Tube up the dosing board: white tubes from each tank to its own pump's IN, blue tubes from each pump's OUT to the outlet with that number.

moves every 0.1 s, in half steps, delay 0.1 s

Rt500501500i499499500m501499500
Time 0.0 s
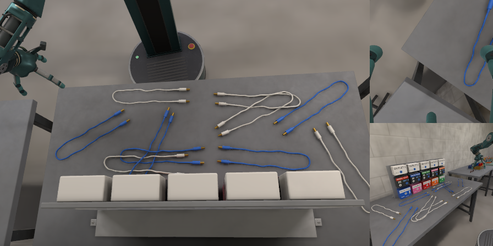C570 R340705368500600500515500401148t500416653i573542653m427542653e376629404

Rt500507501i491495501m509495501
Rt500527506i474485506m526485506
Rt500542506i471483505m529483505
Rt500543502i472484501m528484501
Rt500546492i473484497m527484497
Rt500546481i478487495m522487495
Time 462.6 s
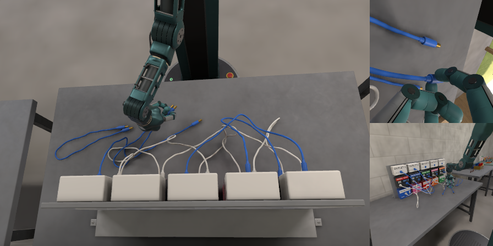C570 R452745343545577545554436555021t500529606i513507652m490506651e463677386

hold
hold
R496490496500514504500
R490478490500530506500
R484468484500546508500
R480462482500558510500
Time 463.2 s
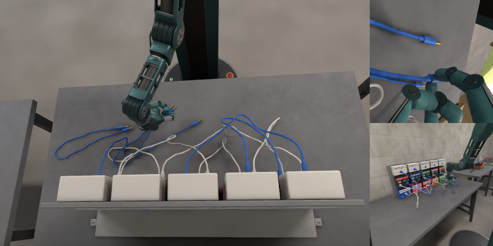C570 R451742342548579539563438547020t500529606i513507652m490506651e462677387

R478458478500564512500
R478458476500568514500
R481458472500568514500
R481462472498570512500
R481464470494570512500
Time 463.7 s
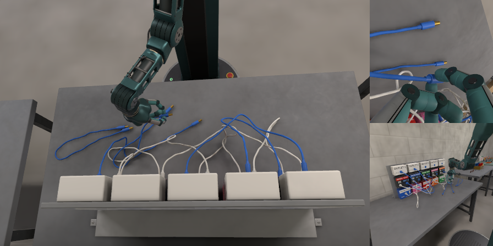C570 R447733336553584511584446508020t500529606i513507652m490506651e462678389

R481466468494568512500
R481466466492568514500
R483468464492568514500
R483472462490568512500
R483472458486568512500
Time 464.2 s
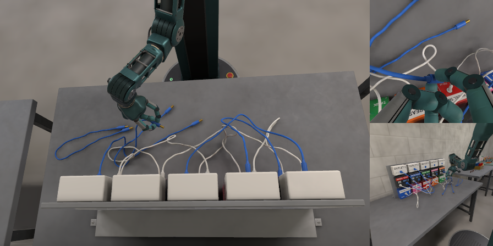C570 R441723325536589473577455455020t500529606i513507652m490506651e463678390

R483472454484566514500
R485476454484566514500
R485480448482564514500
R487484442482560512500
R491490434480556512500
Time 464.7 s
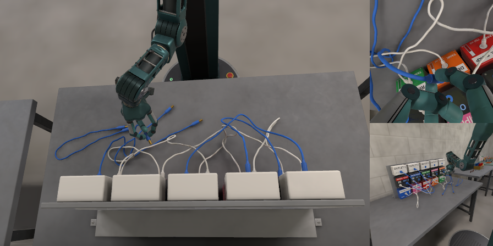C570 R436717312501585448546453425020t500529606i513507652m490506651e466678387

R493496430480552512500
R497504428484542510500
R501510432488530508500
R503514444492516506500
R505514456496508502500
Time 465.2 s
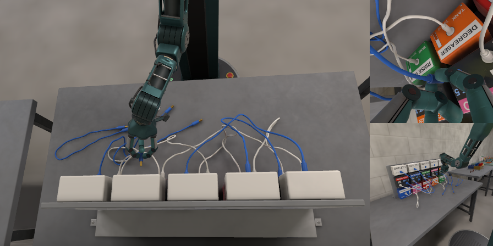C570 R434718294473576441521445419020t500529606i513507652m490506651e468672377

R505512468
R506510478
R504506488500498500500
hold
hold
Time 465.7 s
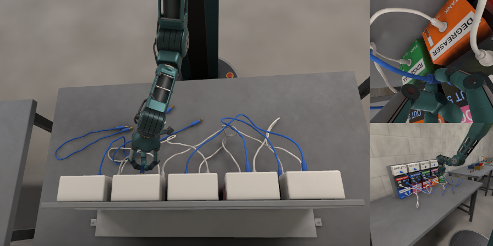C570 R435720288472576441520444419020t500529606i513507652m490506651e468670372

hold
R496498494504496500500
R496498486508492500500
R496498484
R498500490
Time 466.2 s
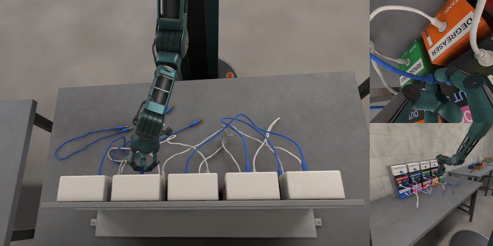C570 R435720286474578442523447418020t500529606i513507652m490506651e467667369

R500500492
R502498492
R502498490
R500500492
R500500494
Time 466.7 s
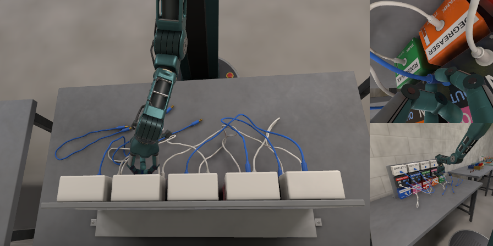C570 R435720284474578442523447418020t500529606i513507652m490506651e467666367

hold
hold
hold
hold
R500500494
R500500488
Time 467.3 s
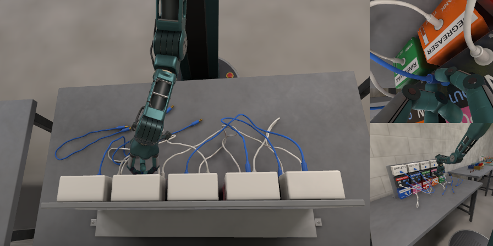C570 R435720283474578442523447418020t500529606i513507652m490506651e467665366

R500500484
R500500484
hold
R500498492
hold
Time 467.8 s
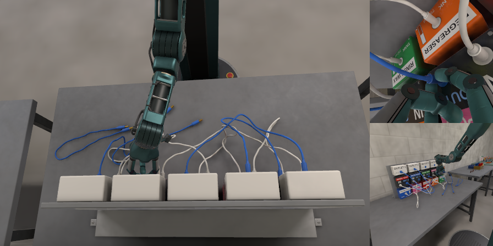C570 R435720281474578443523447418020t500529606i513507652m490506651e467662363

hold
Ri496498496m503498496
Ri513507500m488507499
Ri512507498m488507498
Ri514508500m488507498
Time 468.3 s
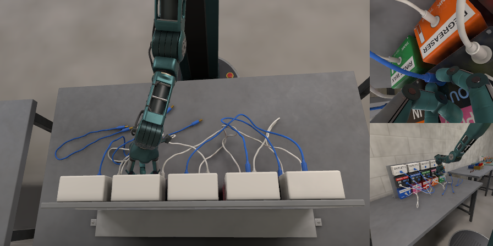C570 R435720279474578442523447418032t500529606i520512651m483510649e467662363

Ri503502501m493504502
Ri497499502m499501503
Ri495497501
Rm504498503
Ri498499500m502499501
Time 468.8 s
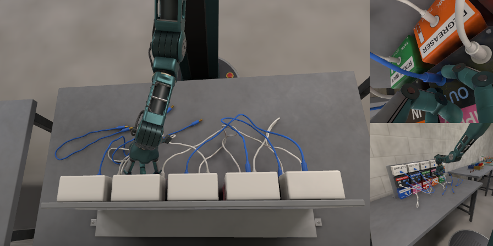C570 R435720279474578442523447418037t500529606i522513652m478513652e467662363

hold
hold
hold
R500502514
R500506526
R497508532
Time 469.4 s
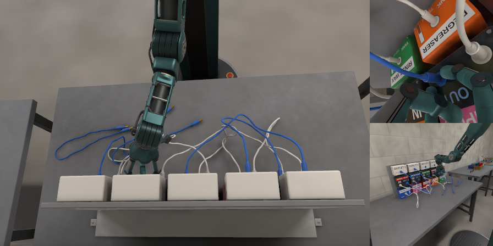C570 R435720280474578443523447418035t500529606i521512652m480512652e467663364

R497506530
R500504520
hold
hold
hold
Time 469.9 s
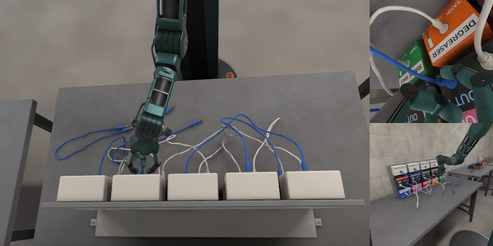C570 R434721286474578442523447418035t500529606i521512652m480512652e467667369

hold
hold
Ri484491498m517490496
Ri476486486m524486486
Ri477486485m523487485
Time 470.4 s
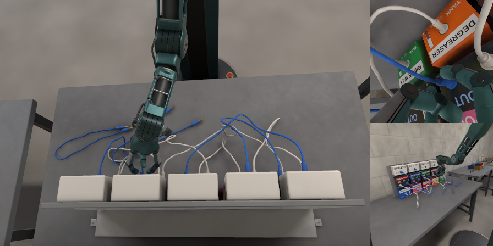C570 R434721286474578443523447418030t500529606i518510652m483510652e467667369

Ri482489485m518489485
Ri481489485
hold
hold
hold
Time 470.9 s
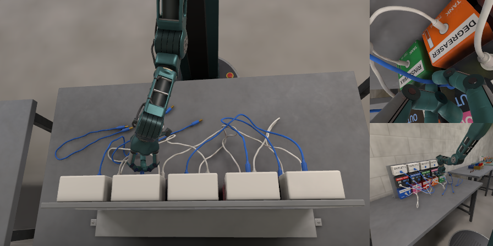C570 R434721286474578443523447418017t500529606i509505648m491505648e467667369

hold
R500500490
R500500480
R500498474
R501498472i480489484m520489485
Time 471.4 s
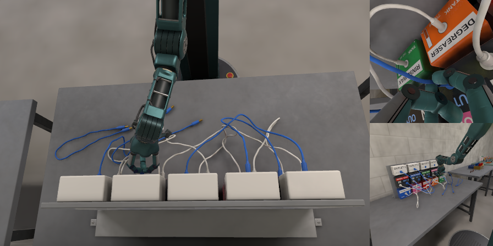C570 R434722284474578443523447418016t500529606i509505648m491505647e467666368

R501498462i479488482m521488482
R501496454
hold
R501496456
hold
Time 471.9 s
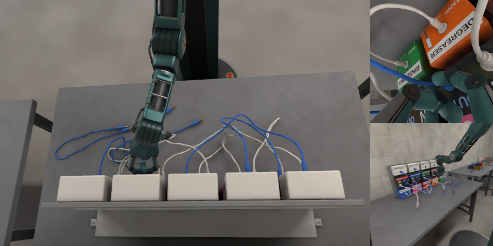C570 R434722284474579444522449417016t500529606i509505645m492505645e466662364

Ri479488485
R503494460
R503494470
R502494482
R502494492
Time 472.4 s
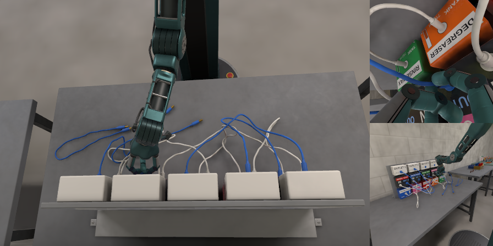C570 R434722284474579444523448417016t500529606i509505645m492505644e467663364

R502494502
R502494506
R502496506i479488484
hold
R500498504
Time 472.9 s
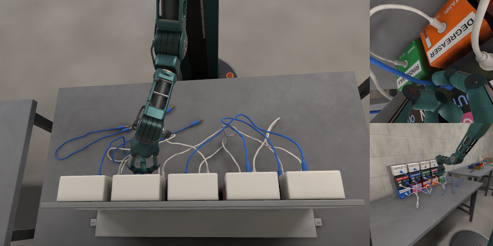C570 R435722284474578443523447418016t500529606i509505646m491505646e467666368

hold
hold
R502498506
R502498508
hold
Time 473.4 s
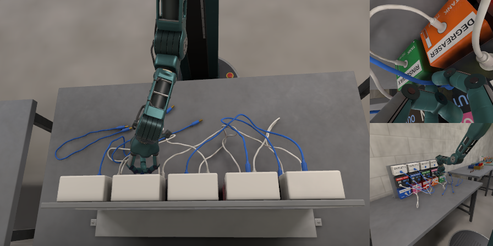C570 R434722284474578442523447418016t500529606i509505646m491505646e467667368

R500498508
hold
hold
Ri499500503m502499503
Ri511507506m488507507
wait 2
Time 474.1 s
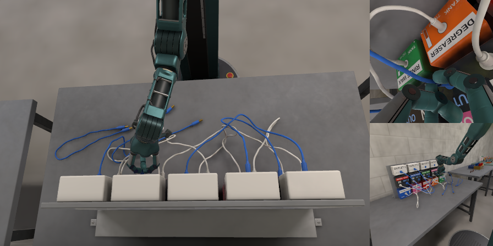C570 R435721285474578442523447418020t500529606i512507650m489506649e467667369

hold
hold
hold
hold
hold
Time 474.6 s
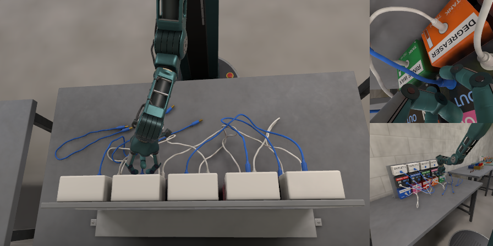C570 R434721285474578443523447418034t500529606i520511652m480512653e467667369

hold
hold
R504488508
R510476518
R513466534502494498500
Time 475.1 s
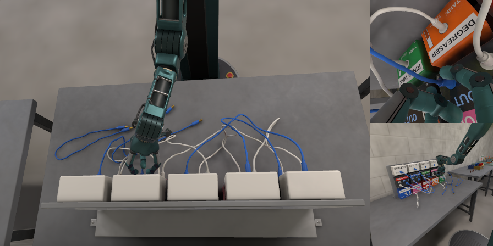C570 R435720287474578443523447418034t500529606i520511652m480512653e468668371

R513464546504484496500
R513468558506468494500
R513476566510454492500
R511486568512446490500
R509496566514442490500
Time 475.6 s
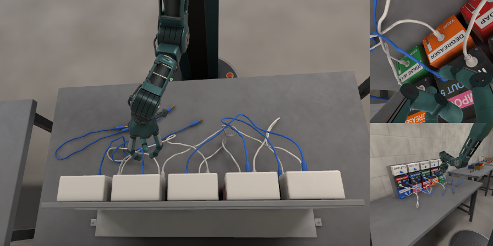C570 R439712300493582443541450424034t500529606i520511652m480512653e467675382

R509504564516438492500
R509508562516436492500
R509512560516434490500
R507514560516432490500
R507518558516430490500
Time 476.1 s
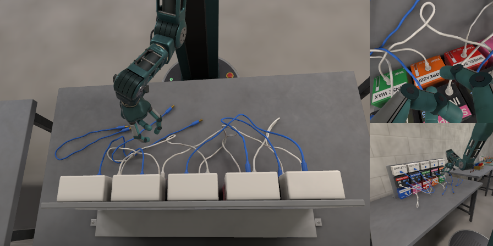C570 R442714317528587460573454450034t500529606i520512652m480512653e464678388

R507522558514428490500
R507528556514428488500
R507530556512428488500
R507534552512428486500
R507538552510428486500
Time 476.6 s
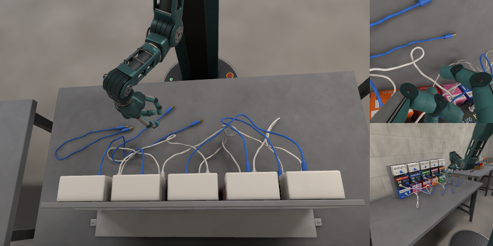C570 R444719331550587493586450492034t500529606i520512652m480512653e461678390

R505544548508428484500
R505552548506432482500
R505560542506438482500
R505564536504446484500
R506562524502462488500
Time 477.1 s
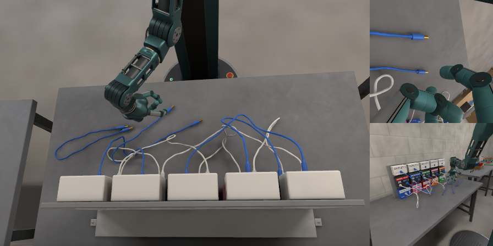C570 R446733346554577536566436540034t500529606i520512652m480512653e460677389

R502556514500478494500
R500546506
R500536502
R500520500
hold
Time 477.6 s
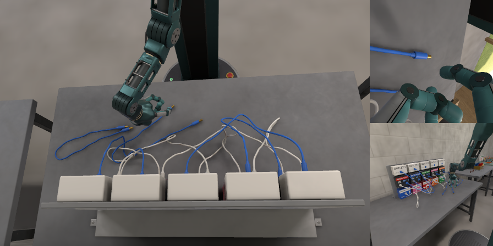C570 R447745349551574544556433548034t500529606i520512652m480512653e459677388

hold
R500500500500502500500
hold
hold
R502518506500496500500
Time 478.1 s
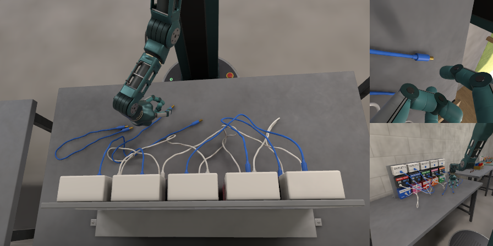C570 R446746349552574543557433548034t500529606i520512652m480512653e459677388

R502538512502492500500
R502546510502492500500
R500544502500494500500
R500538498
R500530500
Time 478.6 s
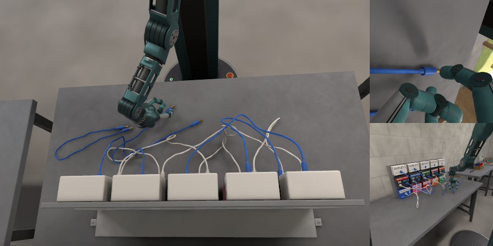C570 R447756350550573547554432550034t500529606i520512652m480512653e458675385

R500520500
R502516502
R500508500
hold
hold
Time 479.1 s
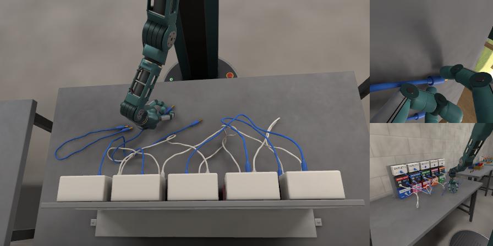C570 R447760350549574546554432550034t500529606i520512652m480512653e457673383

hold
Ri491495500m508495500
Ri482490494m518489494
Ri481489493m519489493
Ri483490491m518490491
Ri479488487m521488487
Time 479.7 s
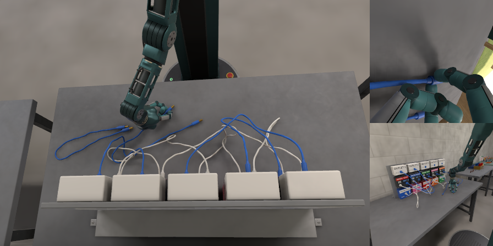C570 R447759351549574546554432550021t500529606i512507652m488507652e457674383

hold
hold
hold
hold
R500486500
R500468500
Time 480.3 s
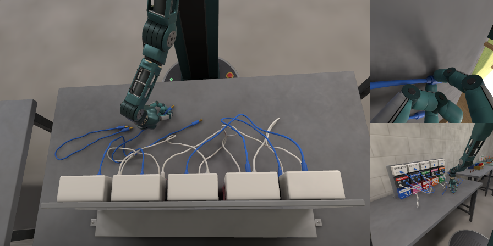C570 R447759351550574546554432550021t500529606i511506652m488507652e457674383

R500444500
R500430500
R500432500
R500446500
R500470500
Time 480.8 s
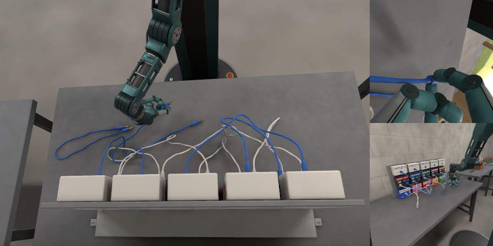C570 R447744351549574546554433550021t500529606i511506652m488507652e460677389

hold
hold
hold
R492486490500514508500
R480470480500528518500
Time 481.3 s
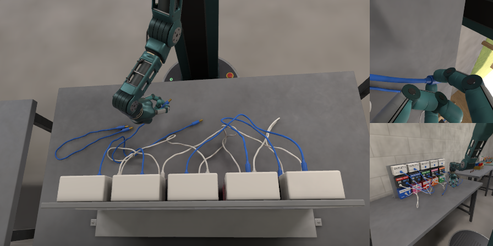C570 R447742350550574546555433550020t500529606i511506652m488507652e460677389

R471454471498540526500
R467446467497548530500
R465440463493556532500
R463438461489562534500
R463438461485562532500
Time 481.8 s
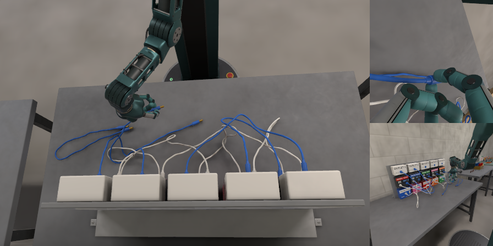C570 R438729341544587523585452522021t500529606i511506652m488507652e460677389

R465438461483562530500
R465440461479562530500
R465442461477562530500
R467442463473560528500
R467442461470558525500
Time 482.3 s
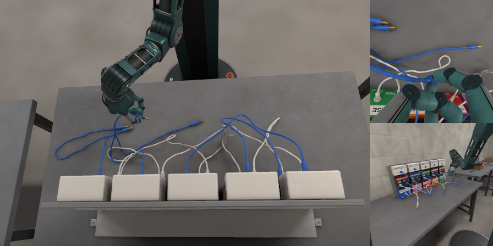C570 R427712330518597483593478472020t500529606i511506652m488507652e462677389

R469444461468558523500
R469442457466556523500
R467442455462556523500
R467444453460554523500
R467446449456552523500
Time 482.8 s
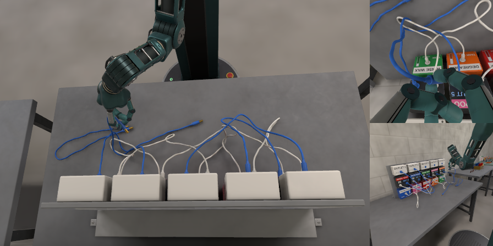C570 R418697318481586452574480435020t500529606i511506652m488507652e464677387

R467448443456550523500
R467454435456546523500
R467462427456540521500
R473478425462532517500
R479490428472524513500
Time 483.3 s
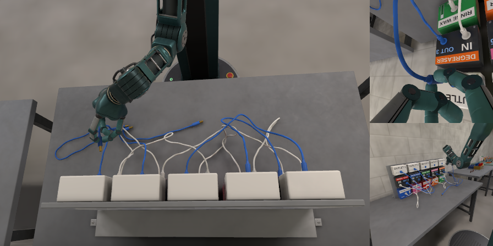C570 R409686300446558438551464422020t500529606i511506652m488507652e466674380

R487504438484514510500
R493512450492506504500
R497516466
R498512476
R500508488
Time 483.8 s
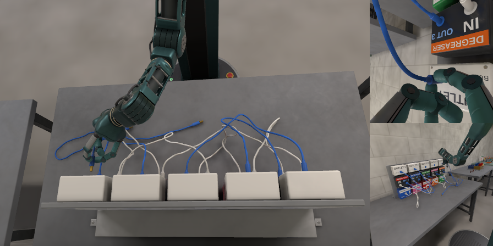C570 R406688288440551438547460421020t500529606i511506652m488507652e465669372

hold
R500500500
hold
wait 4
R504500494500498502500
R506500488
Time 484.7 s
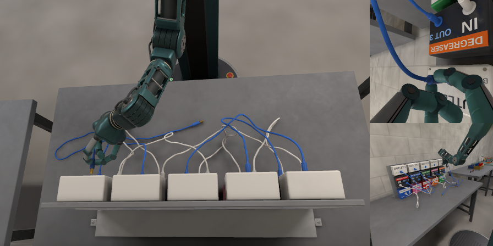C570 R406689287440550438548460422020t500529606i511506652m488507652e465669371

R506500488
R502498490
R500500490
R498498490
R500500490
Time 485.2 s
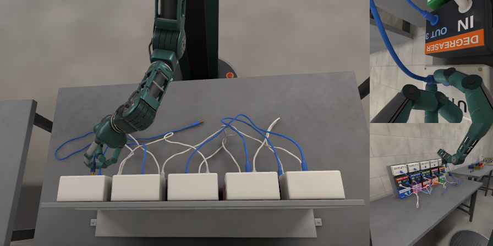C570 R407689284440550437548460422020t500529606i511506652m488507652e465667369

R500500492
hold
hold
hold
R500500494
R500500486
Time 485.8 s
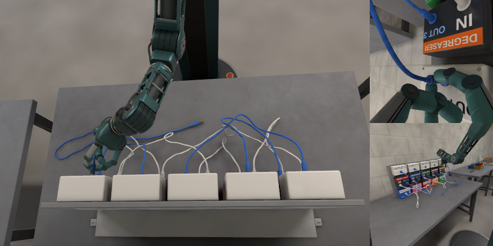C570 R407689283440550437548460422020t500529606i511506652m488507652e465666368

R500498482
R500498484
hold
R502500494500498500500
hold
